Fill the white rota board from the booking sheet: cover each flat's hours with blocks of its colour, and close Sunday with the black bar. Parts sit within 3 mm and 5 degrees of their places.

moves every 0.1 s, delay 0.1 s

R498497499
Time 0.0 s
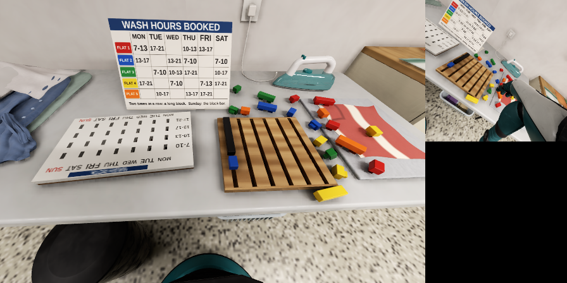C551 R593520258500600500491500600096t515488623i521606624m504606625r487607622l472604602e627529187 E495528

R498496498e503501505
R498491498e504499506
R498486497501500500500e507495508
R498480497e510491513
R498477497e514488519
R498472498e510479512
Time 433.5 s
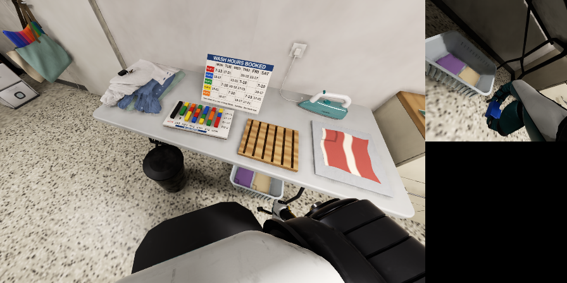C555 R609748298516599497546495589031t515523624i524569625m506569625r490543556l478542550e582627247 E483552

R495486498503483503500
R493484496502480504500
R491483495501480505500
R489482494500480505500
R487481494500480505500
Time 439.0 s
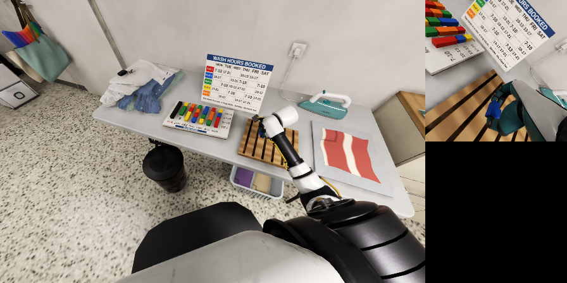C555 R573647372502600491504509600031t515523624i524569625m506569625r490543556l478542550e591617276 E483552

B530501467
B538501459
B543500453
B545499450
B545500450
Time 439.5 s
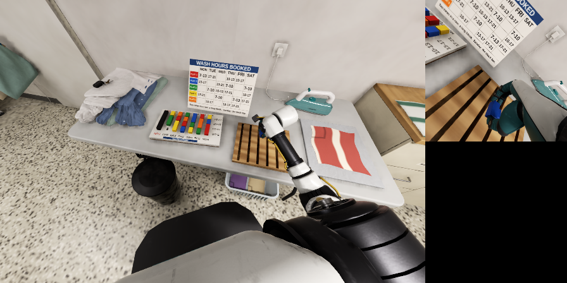C555 R573647372502600491504509600031t515523624i524569625m506569625r490543556l478542550e591617276 E483552

B542500453
B537500459
B528500468
B519500478
hold
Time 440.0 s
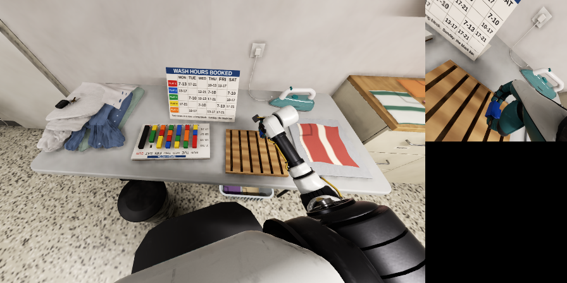C555 R574647371502600491504509600031t515523624i524569625m506569625r490543556l478542550e592616274 E483552

hold
hold
hold
hold
hold
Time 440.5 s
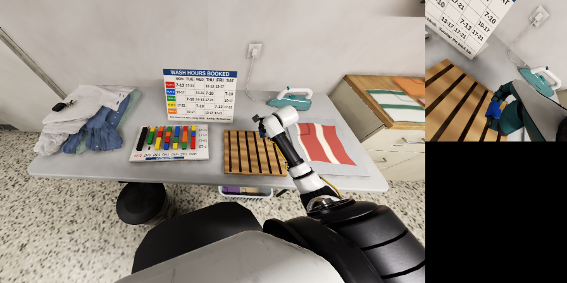C555 R573647372502600491504509600031t515523624i524569625m506569625r490543556l478542550e591617276 E483552

hold
hold
hold
R501506498502501500500
R503515497504502500500
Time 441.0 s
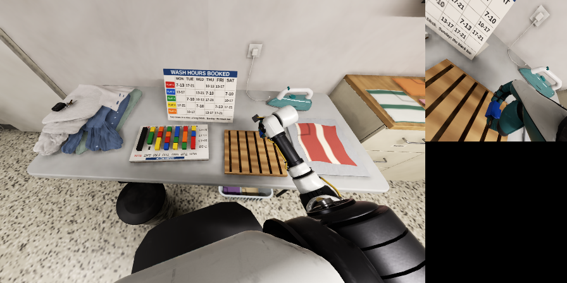C555 R573647372502600491504508600031t515523624i524569625m506569625r490543556l478542550e591617276 E483552

R503521496504502500500
R502520497503502499500
R500518499
R500514499
R499507499
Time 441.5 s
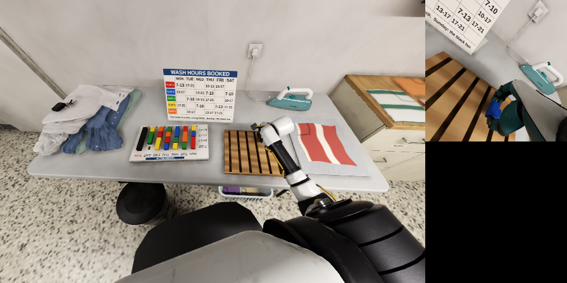C555 R575657371502600496507504600031t515523624i524569625m506569625r490543556l478542550e589620271 E483552

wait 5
R499498500
hold
hold
hold
R499499499501500500500
R499501499
R499504499501499499500
